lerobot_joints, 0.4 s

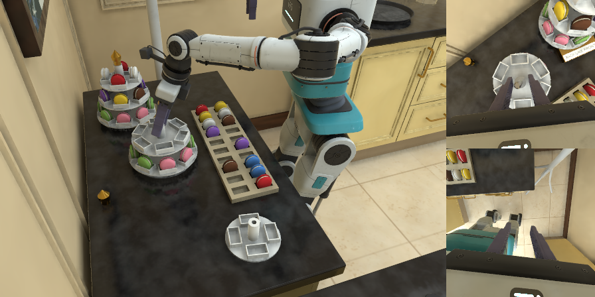R joints 134 52 -88 134 -45 97 -95, 240 -179 249, 0 0 -100, 0 -100 0, 50. L joints 116 55 -118 94 -83 64 21, 569 303 118, 33 -9 -94, -28 -96 0, 40. Torso joints 391. Base. Camera 472 1119 707, -7 -76 -64, -99 10 -1
{"right_j1.pos": 133.6, "right_j2.pos": 52.2, "right_j3.pos": -88.2, "right_j4.pos": 133.7, "right_j5.pos": -45.4, "right_j6.pos": 96.6, "right_j7.pos": -95.3, "right_grip.pos": 39, "left_j1.pos": 116.0, "left_j2.pos": 54.5, "left_j3.pos": -117.8, "left_j4.pos": 94.2, "left_j5.pos": -83.0, "left_j6.pos": 64.2, "left_j7.pos": 21.3, "left_grip.pos": 31, "t1.pos": 391.5, "forward.pos": 0.0, "left.pos": 0.0, "turn_left.pos": 0.0}

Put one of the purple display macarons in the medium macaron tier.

{"right_j1.pos": 133.7, "right_j2.pos": 52.2, "right_j3.pos": -88.2, "right_j4.pos": 133.8, "right_j5.pos": -45.3, "right_j6.pos": 96.6, "right_j7.pos": -95.2, "right_grip.pos": 39, "left_j1.pos": 118.5, "left_j2.pos": 57.2, "left_j3.pos": -117.3, "left_j4.pos": 97.5, "left_j5.pos": -82.9, "left_j6.pos": 66.7, "left_j7.pos": 21.8, "left_grip.pos": 31, "t1.pos": 391.5, "forward.pos": 0.0, "left.pos": 0.0, "turn_left.pos": 0.0}
